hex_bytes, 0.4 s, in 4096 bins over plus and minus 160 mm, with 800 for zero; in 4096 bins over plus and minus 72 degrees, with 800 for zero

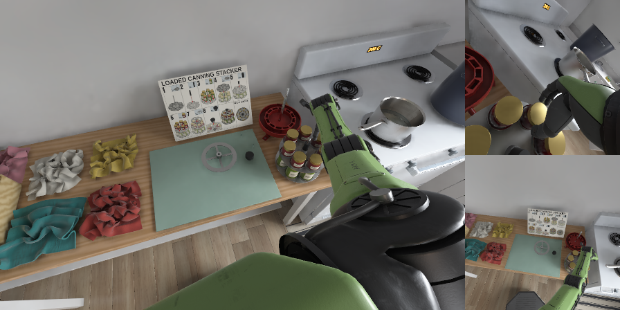R 377 714 563, -3 99 -14, 85 10 51, 54, tips 15 12 124, 24 81 126, 7 81 126, -10 40 66. Base. Head -25 57. Camera 885, 0 84 54, 100 0 0

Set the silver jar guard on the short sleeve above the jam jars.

A1E69F6817EC8957E49EE80E81D8007FF7C18008007C57FF8007F37FE800800800800800
